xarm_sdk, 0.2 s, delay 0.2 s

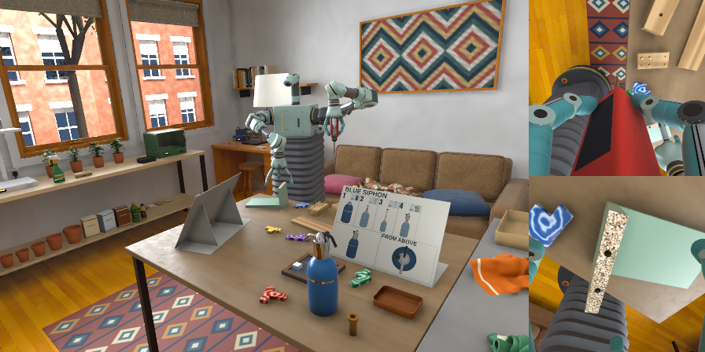R 510 84 150, -5 -6 -100, -8 -99 6, 142, tips 0 -84 145, 74 43 144, -74 43 144. L 419 393 420, 2 2 -100, 96 28 2, 39, tips 0 24 145, 21 -19 145, -28 -6 145. Base. Camera 2261 911 705, -85 -45 -26, -45 89 -7
right.set_servo_cartesian([510.2, 84.2, 149.6, 176.4, 2.3, -5.0])
right.set_gripper_position(850)
right.move_thumb(0.0, -84.4, 144.7)
right.move_index(74.2, 42.9, 144.2)
right.move_middle(-74.2, 43.1, 144.2)
left.set_servo_cartesian([418.5, 392.9, 420.1, 178.6, -0.7, 106.3])
left.set_gripper_position(231)
left.move_thumb(0.0, 24.3, 144.7)
left.move_index(20.8, -19.4, 144.8)
left.move_middle(-28.4, -6.4, 144.9)
base.move(0.0, 0.0, 0.0)

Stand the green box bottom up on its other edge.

right.set_servo_cartesian([514.1, 51.2, 151.5, 177.1, 0.3, -45.3])
right.move_thumb(0.0, -97.0, 137.7)
right.move_index(83.3, 48.2, 138.1)
right.move_middle(-83.3, 48.2, 138.1)
left.set_servo_cartesian([418.6, 392.5, 421.1, 178.6, -0.6, 106.3])
left.set_gripper_position(142)
left.move_thumb(0.0, -13.4, 118.6)
left.move_index(-21.9, 10.0, 103.8)
left.move_middle(21.7, 14.3, 102.9)
base.move(-0.1, -0.1, 0.0)
